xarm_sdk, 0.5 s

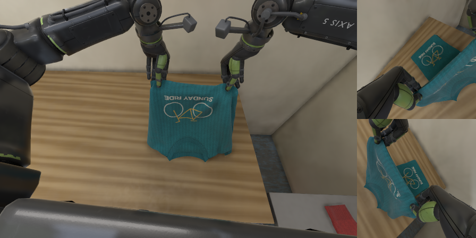R 475 -124 298, -39 -19 -90, 81 39 -43, 0, tips 27 50 120, 18 63 126, 5 51 124, -12 50 122, -27 52 109. L 488 106 288, -43 5 -90, -90 9 43, 2, tips 13 -32 123, 21 -48 125, 3 -49 126, -13 -48 122, -28 -49 110. Base. Head 6 54. Camera 109 9 626, 57 6 -82, 10 -100 0
right.set_servo_cartesian([474.8, -124.2, 298.0, -154.4, 0.1, 115.4])
right.set_gripper_position(0)
right.move_thumb(26.5, 49.7, 119.8)
right.move_index(18.0, 62.9, 126.5)
right.move_middle(5.1, 50.7, 123.7)
right.move_ring(-12.3, 50.0, 121.9)
right.move_little(-27.5, 52.3, 109.1)
left.set_servo_cartesian([488.3, 105.7, 288.0, 154.3, 0.3, -96.0])
left.set_gripper_position(16)
left.move_thumb(13.0, -31.5, 123.3)
left.move_index(21.3, -47.8, 124.8)
left.move_middle(3.2, -48.9, 126.1)
left.move_ring(-13.0, -47.7, 121.6)
left.move_little(-28.0, -48.6, 109.6)
base.move(0.0, 0.0, 0.0)
head.move(5.6, 54.4)

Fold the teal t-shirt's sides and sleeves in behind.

right.set_servo_cartesian([469.9, -126.2, 300.5, -154.7, 0.2, 115.4])
right.move_thumb(21.3, 77.7, 101.3)
right.move_index(19.7, 34.0, 113.9)
right.move_middle(4.5, 42.8, 119.3)
right.move_little(-27.4, 52.3, 109.1)
left.set_servo_cartesian([483.3, 104.4, 290.9, 154.6, 0.5, -96.0])
left.set_gripper_position(3)
left.move_thumb(20.6, -72.7, 102.3)
left.move_index(17.6, -24.5, 111.7)
left.move_middle(5.1, -34.4, 118.2)
left.move_ring(-12.7, -46.7, 121.1)
left.move_little(-27.9, -48.6, 109.6)
base.move(-3.1, -0.3, 0.0)
